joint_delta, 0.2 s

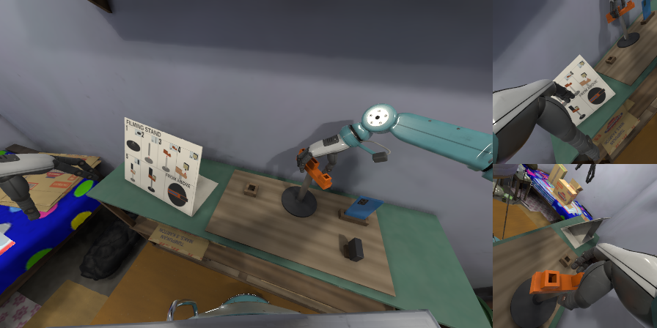R joints 83 58 -86 92 112 -59 -52, 483 -242 225, 0 0 -100, 23 97 0, 56, tips 15 11 124, 21 83 126, 4 82 125. L joints 1 56 38 126 83 -98 -9, 347 403 322, 0 -1 -100, -87 49 0, 96, tips 15 12 123, 21 -106 124, 4 -106 125. Torso joints 383. Base. Camera 124 -3 640, 69 -2 -73, -3 -100 0

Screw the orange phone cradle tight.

R497499500499499502498501t500500500i500500500m500500500 B500500500
